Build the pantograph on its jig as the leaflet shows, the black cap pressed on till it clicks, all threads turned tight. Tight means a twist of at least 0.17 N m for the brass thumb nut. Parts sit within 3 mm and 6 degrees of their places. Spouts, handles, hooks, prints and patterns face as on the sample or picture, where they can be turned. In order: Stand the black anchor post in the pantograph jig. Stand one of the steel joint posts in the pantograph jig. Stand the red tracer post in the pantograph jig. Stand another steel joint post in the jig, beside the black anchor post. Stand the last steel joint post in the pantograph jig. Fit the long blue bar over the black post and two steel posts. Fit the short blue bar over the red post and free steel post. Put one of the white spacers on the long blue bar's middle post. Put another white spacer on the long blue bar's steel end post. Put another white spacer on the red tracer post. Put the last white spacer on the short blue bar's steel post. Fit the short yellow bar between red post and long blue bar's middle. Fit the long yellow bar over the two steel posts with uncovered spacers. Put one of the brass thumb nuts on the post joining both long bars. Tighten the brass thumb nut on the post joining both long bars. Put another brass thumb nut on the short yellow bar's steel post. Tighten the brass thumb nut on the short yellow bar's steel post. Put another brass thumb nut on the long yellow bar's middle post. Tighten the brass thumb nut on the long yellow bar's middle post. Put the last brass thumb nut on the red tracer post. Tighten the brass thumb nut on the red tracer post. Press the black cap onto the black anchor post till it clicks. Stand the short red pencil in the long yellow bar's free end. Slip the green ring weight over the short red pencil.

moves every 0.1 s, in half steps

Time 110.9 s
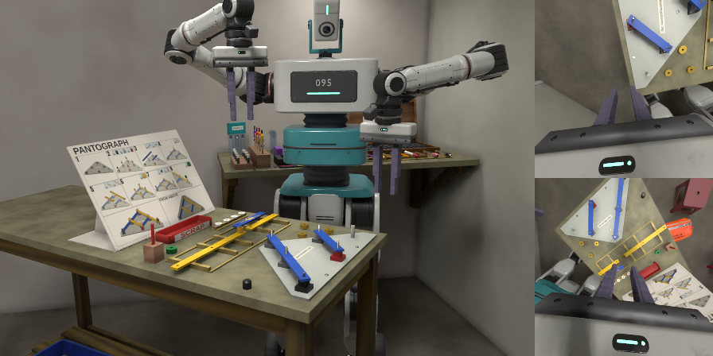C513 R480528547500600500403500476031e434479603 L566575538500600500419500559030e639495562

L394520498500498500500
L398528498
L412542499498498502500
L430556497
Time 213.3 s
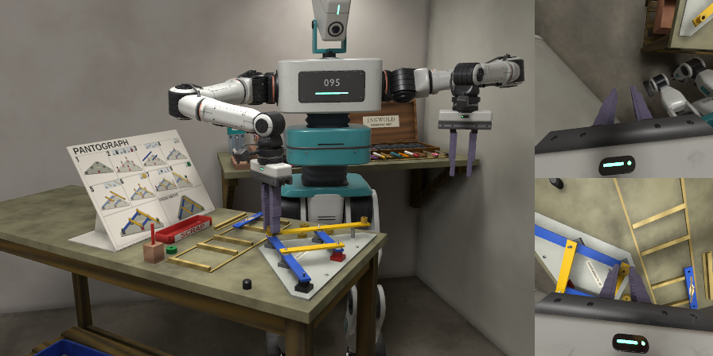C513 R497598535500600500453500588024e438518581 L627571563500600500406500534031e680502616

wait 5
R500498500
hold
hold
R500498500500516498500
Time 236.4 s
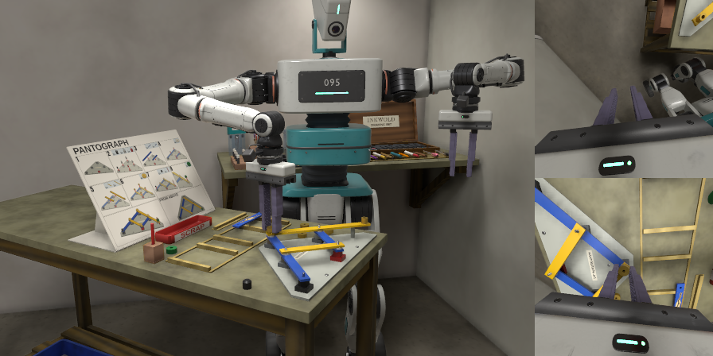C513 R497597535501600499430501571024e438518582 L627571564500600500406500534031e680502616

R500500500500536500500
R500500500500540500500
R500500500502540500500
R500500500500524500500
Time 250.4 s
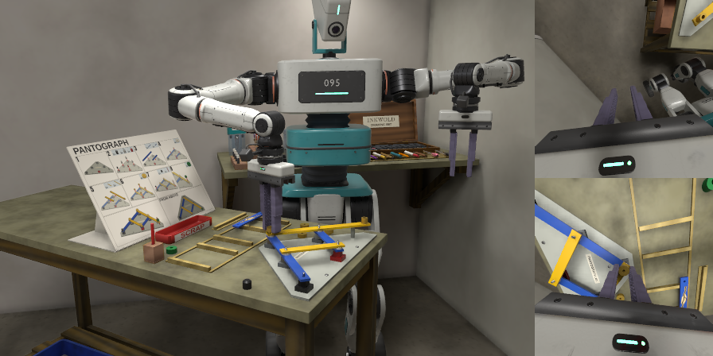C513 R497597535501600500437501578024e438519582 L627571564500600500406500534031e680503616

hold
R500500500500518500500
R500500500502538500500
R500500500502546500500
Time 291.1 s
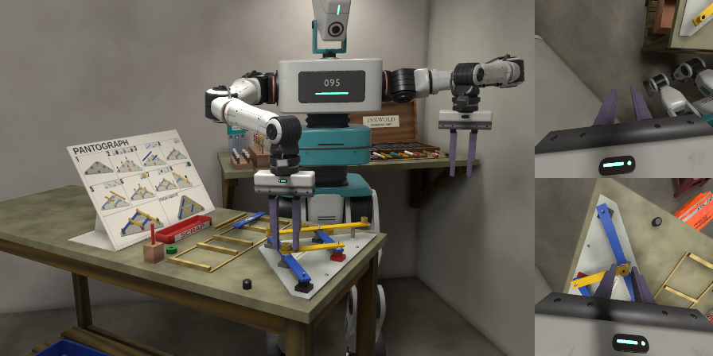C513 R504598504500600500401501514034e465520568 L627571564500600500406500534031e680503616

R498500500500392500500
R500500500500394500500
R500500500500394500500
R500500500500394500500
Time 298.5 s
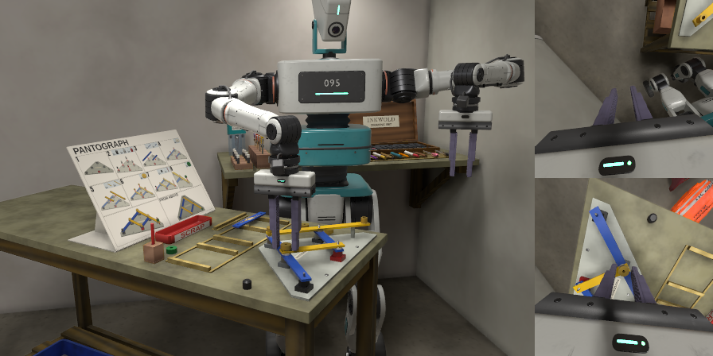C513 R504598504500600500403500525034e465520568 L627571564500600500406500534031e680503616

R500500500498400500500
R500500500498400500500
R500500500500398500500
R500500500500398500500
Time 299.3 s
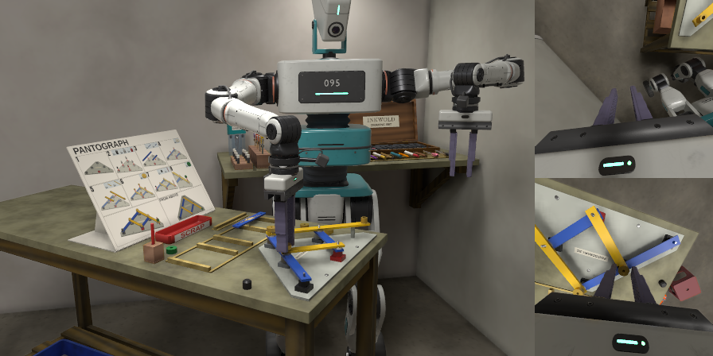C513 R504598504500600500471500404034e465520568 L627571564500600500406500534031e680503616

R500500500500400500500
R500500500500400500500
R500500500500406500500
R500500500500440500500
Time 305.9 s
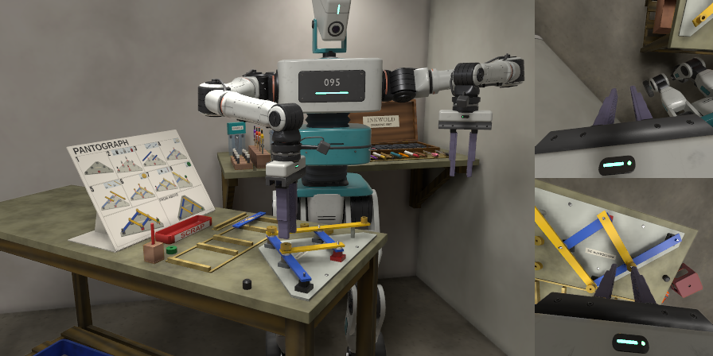C513 R505591509500600500458500409034e459515570 L627571563500600500406500534031e680502616

R521490595502450500504
R524496599502448500500
R524500600502448500500
R524500602502448500500
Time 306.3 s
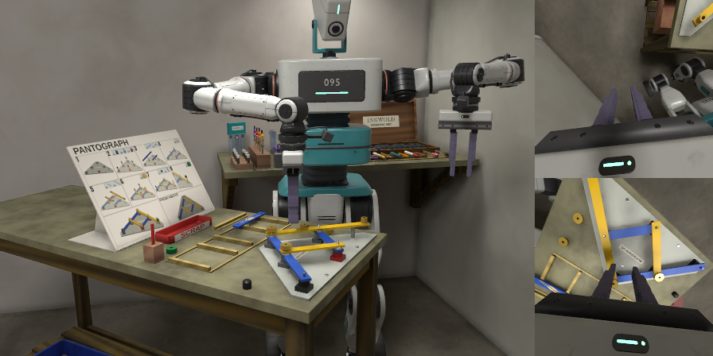C513 R511589532500600499499499400038e448514574 L627571563500600500406500534031e680502616

R526502600502448502503
R526502600502446502500
R524504600504446500500e492494505
R522510599502448500500
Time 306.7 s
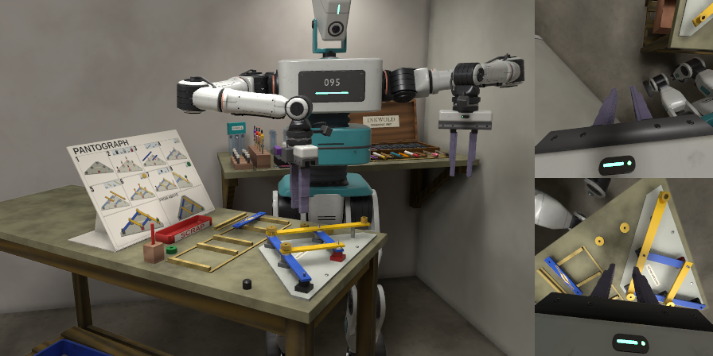C513 R516589554500600499538499408041e445513576 L627571564500600500406500534031e680502616

R523518595502452500500
R520536583502458500500
R517550565502466500503
R509548535502482500500
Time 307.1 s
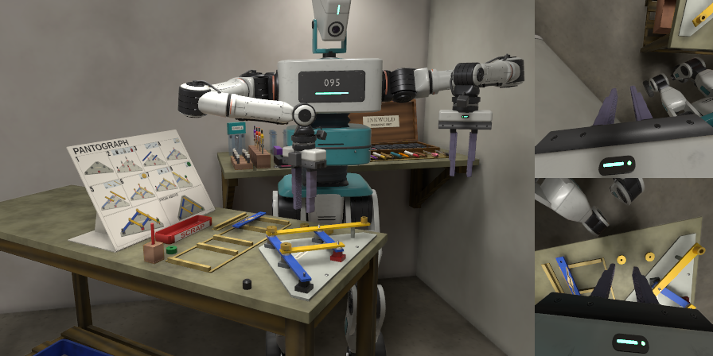C513 R521596572500600499566500425041e447517576 L627571564500600500406500534031e680502616

R503538512502494500500
R500522502
hold
hold
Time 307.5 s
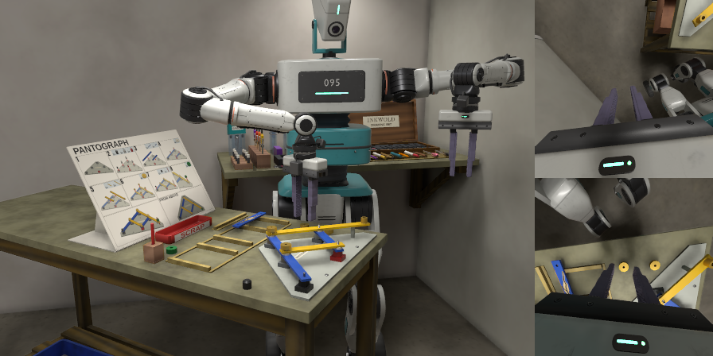C513 R521602573500600500568500426044e447520576 L627571563500600500406500534031e680502616

R500500500
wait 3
R500514500
R500528500498502500500
R500534500
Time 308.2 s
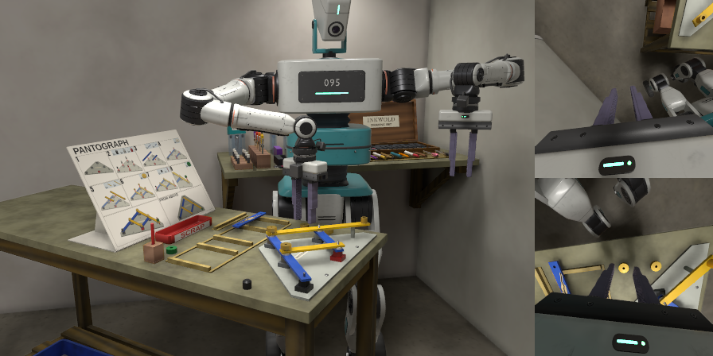C513 R521605573500600500567500426044e447522576 L627571563500600500406500534031e680502616

R500530500
R500518500
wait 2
R500500500500500500460
R500500500500500500460
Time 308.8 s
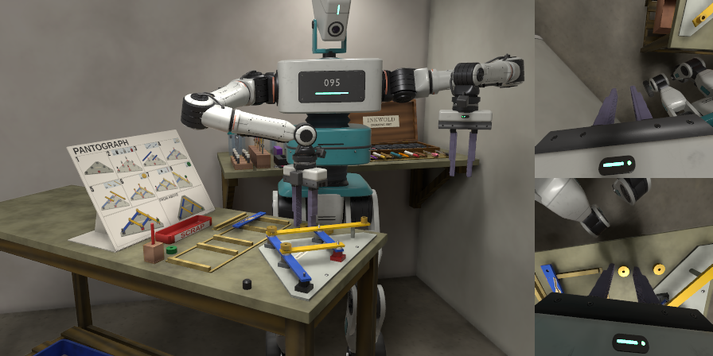C513 R521609573500600499567500426044e448524576 L627571563500600500406500534031e680502616

R500500500500500500460
hold
R500500500500500500472
hold
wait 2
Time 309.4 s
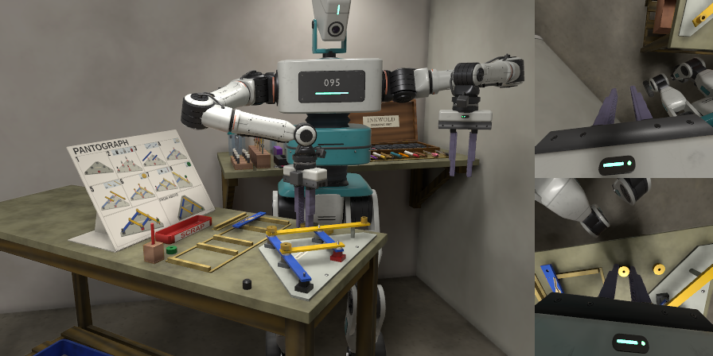C513 R521609573500600499567500426024e448524576 L627571563500600500406500534031e680502616

R500482500
R500460498
R501436490500492500500
R504420478502482500500
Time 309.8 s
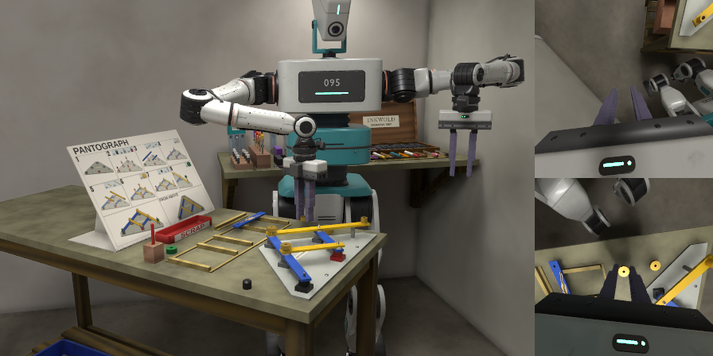C513 R521601572500600499569499427024e447520576 L627571563500600500406500534031e680502616

R510424453502464500500
R517442429500446500500
R520468414500434500500
R519490410500430500500
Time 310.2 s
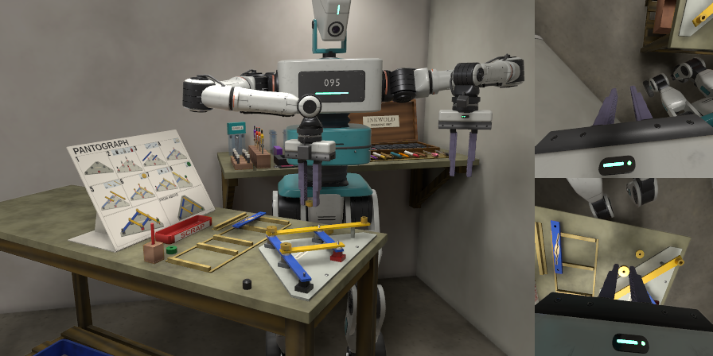C513 R524588559500600501590500457024e451513573 L627571564500600500406500534031e680502616

R520506414498434500500
R516518425498442498500
R510528453498464498500e519508493
R505532482498484500500
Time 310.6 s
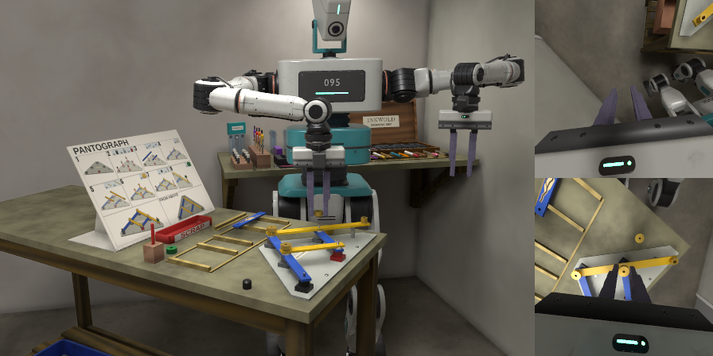C513 R528591543501600501600499496024e458514570 L627571563500600500406500534031e680502616

R500522496
hold
hold
hold
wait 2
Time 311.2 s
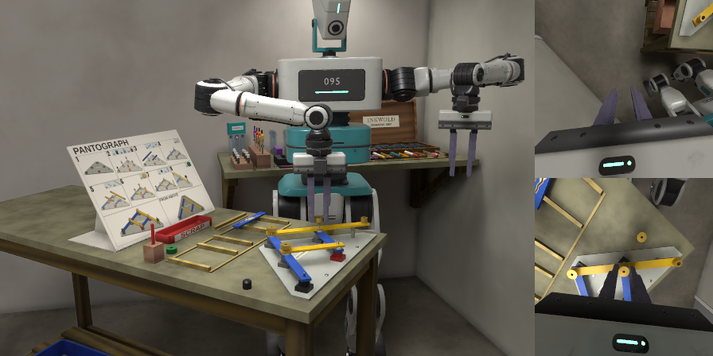C513 R528594543500600500600500498024e458515570 L627571563500600500406500534031e680502616

hold
R500502500
R502506502498500500500
R502510502
R500512502
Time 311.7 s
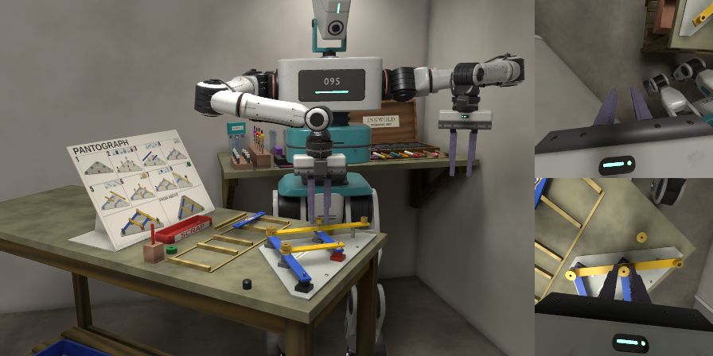C513 R528596543500600499600500498024e458515570 L627571563500600500406500534031e680502616

R500512500
R500512500
R500508500
hold
hold
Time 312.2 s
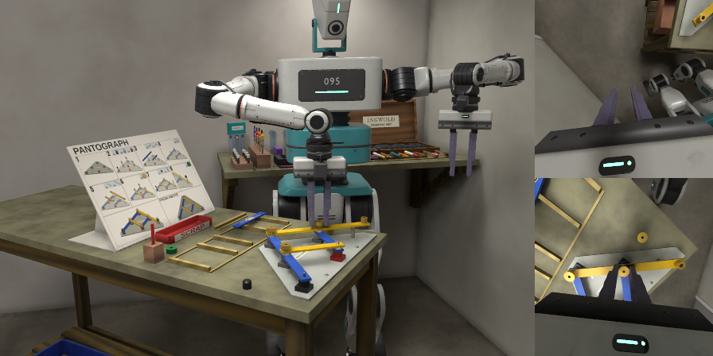C513 R528597543500600499600500498024e458516570 L627571564500600500406500534031e680502616

R500508500500544498500
R500508500500588498500
R500508500502604498500
R500506500502604498500
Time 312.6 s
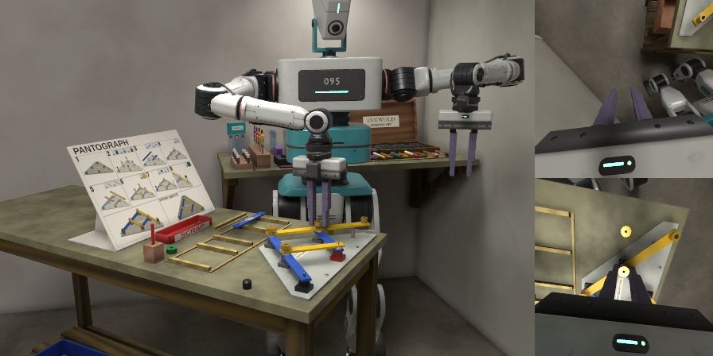C513 R528597543501600499581499441024e458517570 L627571564500600500406500534031e680502616

R500506502500604498500
R500506502500606500500
R500506500502606498500e500504500
R500506500502606498500
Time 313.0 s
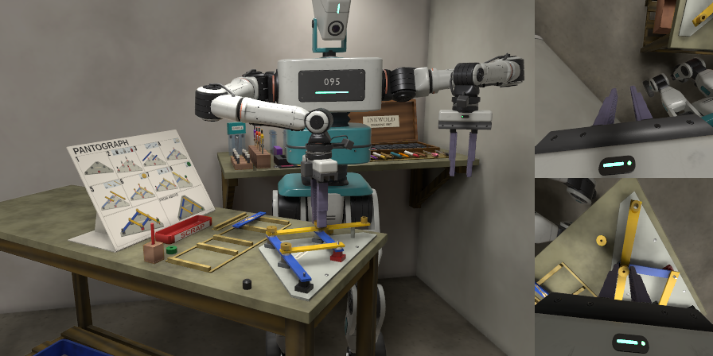C513 R528597543500600499516499401024e458519570 L627571564500600500406500534031e680502616

R500506502502606498500
R500506502500606498500
R500506502500606500500
R500506502502604500500
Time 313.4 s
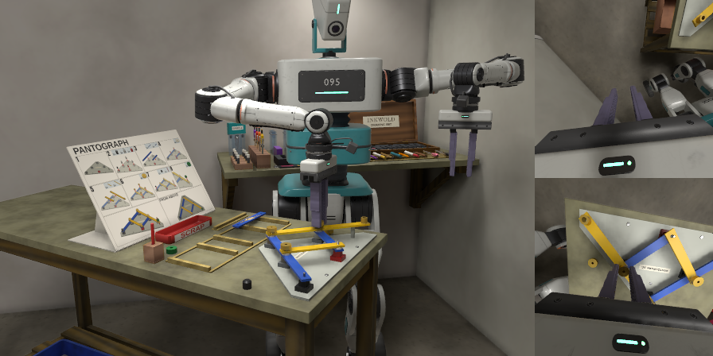C513 R528597543500600499449499414024e458520570 L627571564500600500406500534031e680502616

R500506502502604498500
R500506502502606498500
R500506502502606498500
R500506502502606498500e502506500
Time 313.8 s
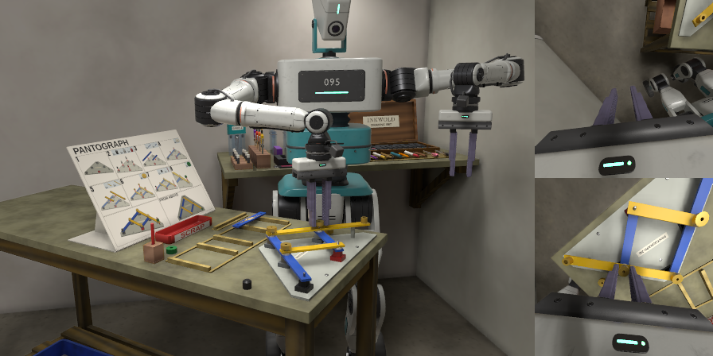C513 R528597543501600499401500484024e458522571 L627571564500600500406500534031e680502616

R500506502502606498500
R500506502502606500500
R500506502502606500500
R502506502500604498500
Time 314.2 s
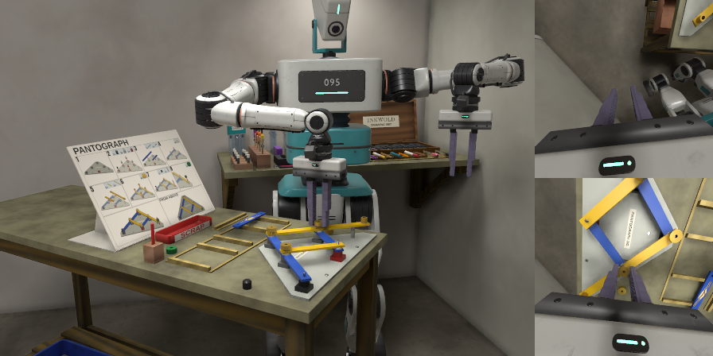C513 R528597543500600499419501559024e458523571 L627571564500600500406500534031e680502616

R500506502500604498500
R500506502502606498500
R502506502502606498500
R502506502502598498510
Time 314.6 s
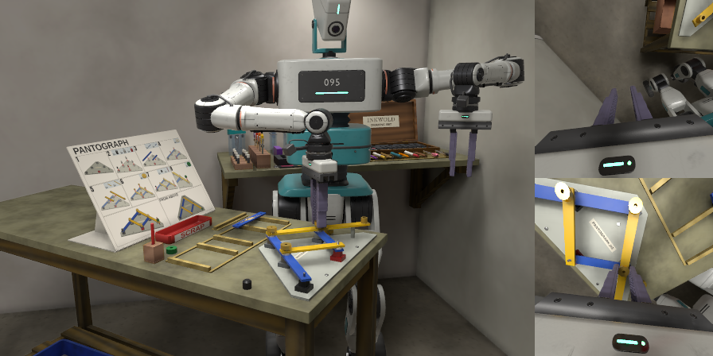C513 R528597543500600499474501597024e458526572 L627571564500600500406500534031e680502616

R500506502500562500500
R500506502500524500500
hold
hold
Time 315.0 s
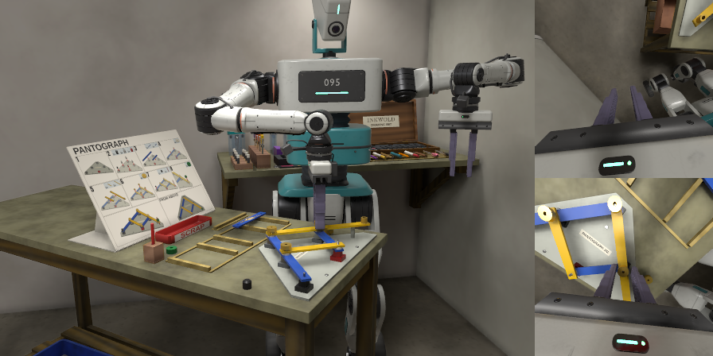C513 R528598543500600499502501600034e458528572 L627571563500600500406500534031e680502616

hold
hold
hold
R500500498500454500500
R500500500500408500500
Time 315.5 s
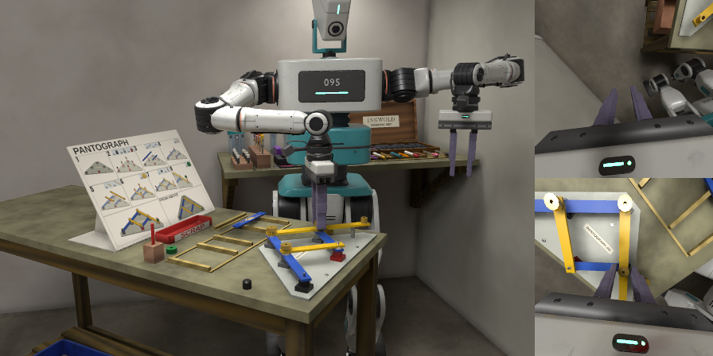C513 R528598543501600499488501599034e458527572 L627571563500600500406500534031e680502616

R500500500500392500500e500482496
R500500500500392502500
R500498500498392502500
R500500500500390500500
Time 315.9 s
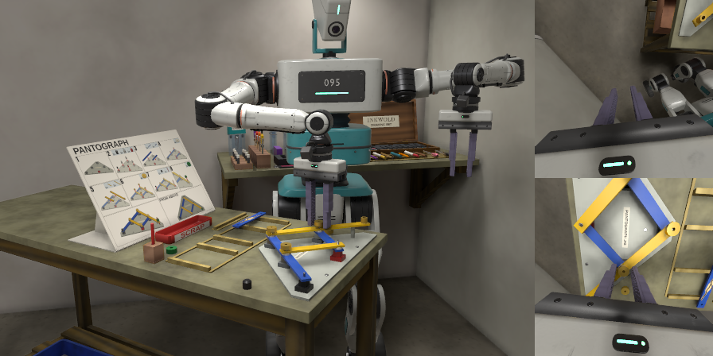C513 R528598543500600499414501551034e458524571 L627571563500600500406500534031e680502616

R500500500500390500500
R500500500498390500500
R500500500498390500500
R500500500500392500500
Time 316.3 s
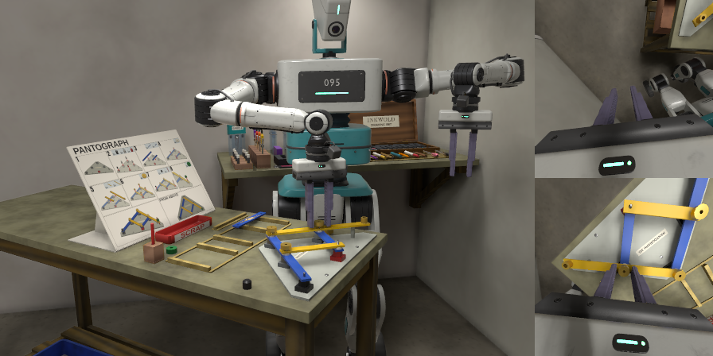C513 R528598543501600499404500471034e458522571 L627571563500600500406500534031e680502616

R500500500500392502500
R500500500500390502500
R500500500500390500500
R500500500500392500500e502488498
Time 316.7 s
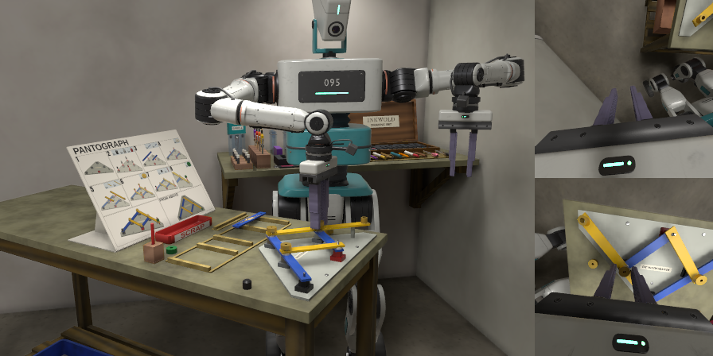C513 R528598543500600499456500410034e458521571 L627571563500600500406500534031e680502616

R500500500500392500500
R500500500500390500500
R500500500500390500500
R500500500498390500500
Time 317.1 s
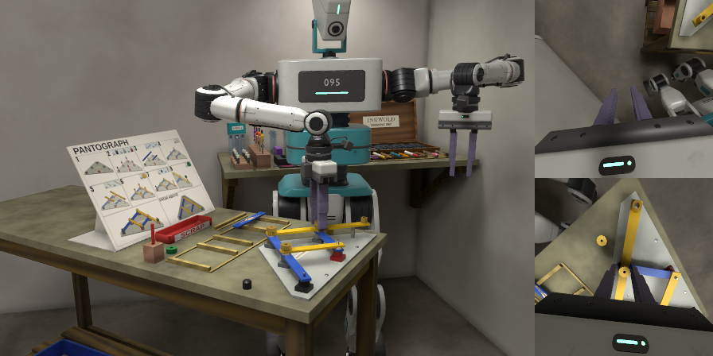C513 R528598543501600500536499407034e458519570 L627571563500600500406500534031e680502616

R500500500498392500500
R500500500500392502500
R500500500500390502500
R500500500500390500500
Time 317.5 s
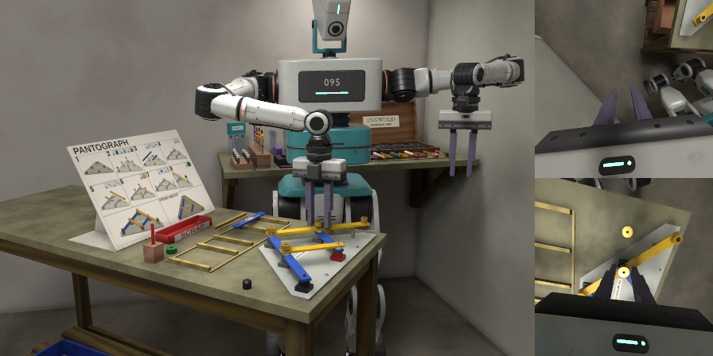C513 R528598543501600499593499463034e458518570 L627571563500600500406500534031e680502616

R500500500500392500500
R500500500498392502500e504490498
R500500500498390502500
R500500500500390500500
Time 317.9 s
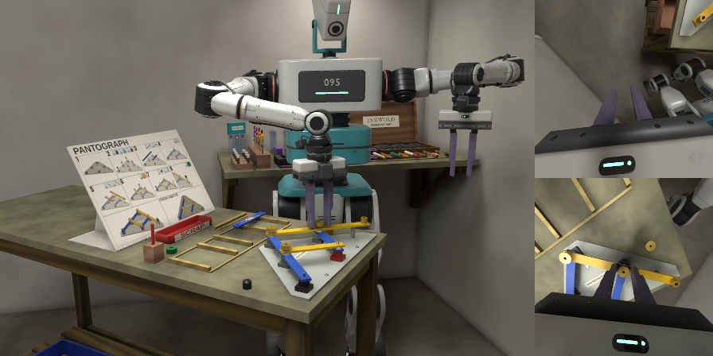C513 R528598543500600499591500542034e458516570 L627571563500600500406500534031e680502616

R500502500500392500500
R500500500500398500500
R500500500500436502500
R500500500500478502500
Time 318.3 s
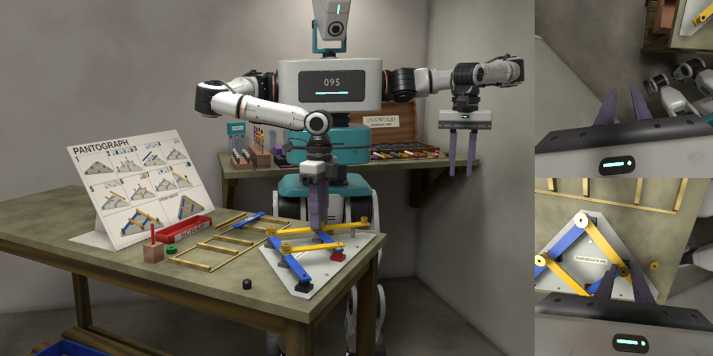C513 R528598543501600500553500585034e458516570 L627571563500600500406500534031e680502616

hold
R500500500498500500479
hold
hold
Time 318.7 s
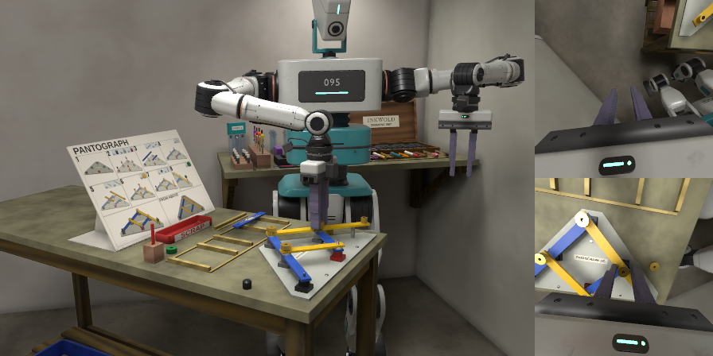C513 R528598543500600499551501586034e459516570 L627571564500600500406500534031e680502616

hold
R500500500
hold
R500500500502508498500
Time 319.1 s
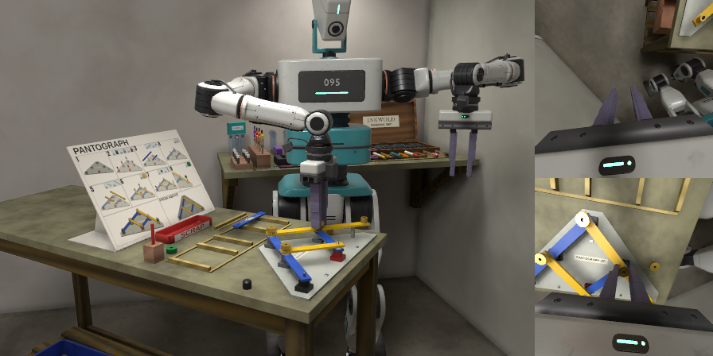C513 R528598543500600499552501585023e459516570 L627571563500600500406500534031e680502616

R500500500502546498500
R500500500500586500500
R500500500500606500500e500500500
R500500500500610500500
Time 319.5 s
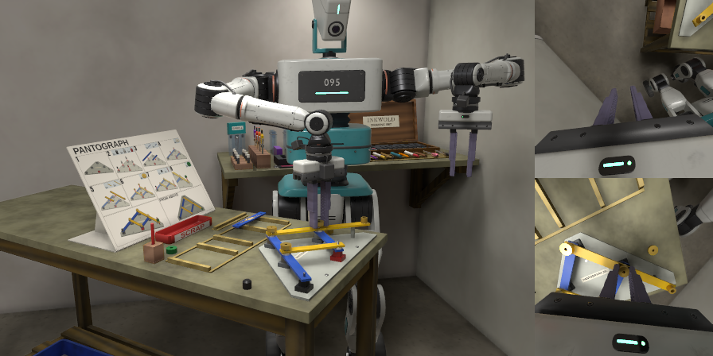C513 R528598543500600499593500537023e458516570 L627571563500600500406500534031e680502616

R500500500502610498500
R500500500502610498500
R500498502500610500500
R500498502500608500500
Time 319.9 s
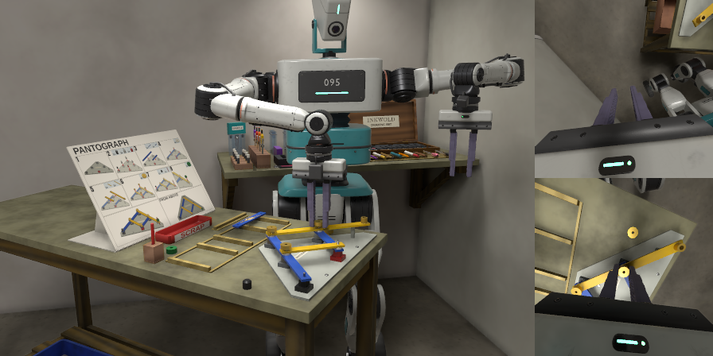C513 R528598543500600499590499457023e458518570 L627571563500600500406500534031e680502616

R500498500502608498500e500500500
R500500500502610498500
R500500500500610500500
R502498502500610500500
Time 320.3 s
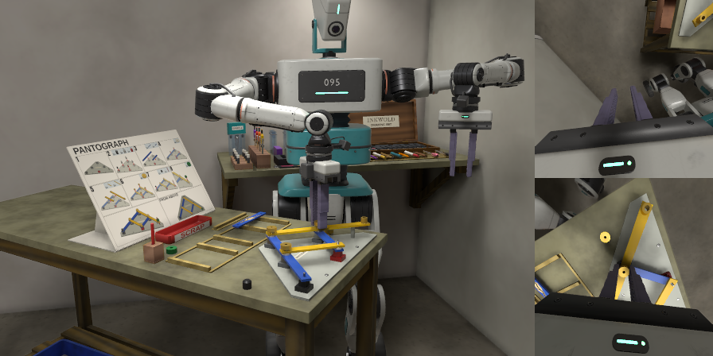C513 R528598543500600499540499408023e458518570 L627571563500600500406500534031e680502616

R500498502500610498500
R500498500500610498500
R500498500502610498500
R502498500502610498500
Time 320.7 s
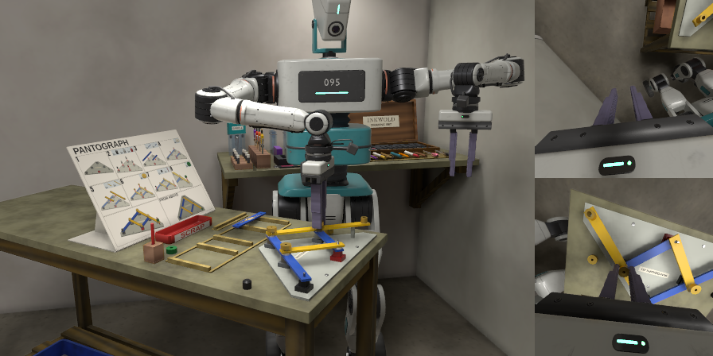C513 R528598543500600499459500409023e458520570 L627571563500600500406500534031e680502616

R502498500500608498500
R502498502500608500500
R500498500500610498500e500502500
R500498500500610498500
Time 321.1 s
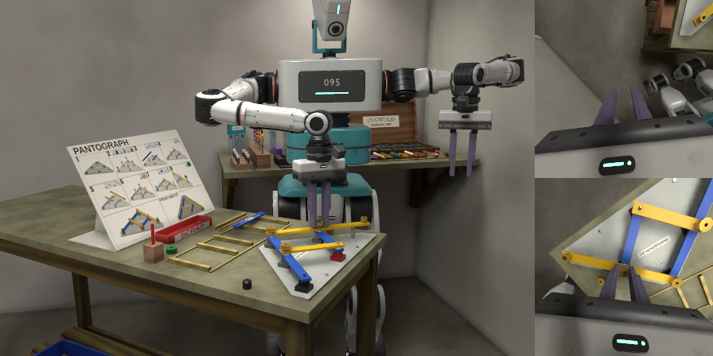C513 R528598543500600499403500478023e458522571 L627571563500600500406500534031e680502616

R500498500502610498500
R502498500502610498500
R502500500500610500500
R502500500500610500500
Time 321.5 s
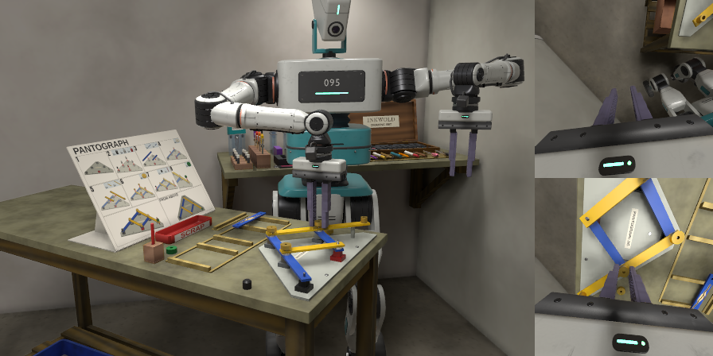C513 R528598543500600499418500557023e458524571 L627571563500600500406500534031e680502616

R500498500500610498500
R500498500500608498500
R500498500500608498500e498504502
R502498500502602500511
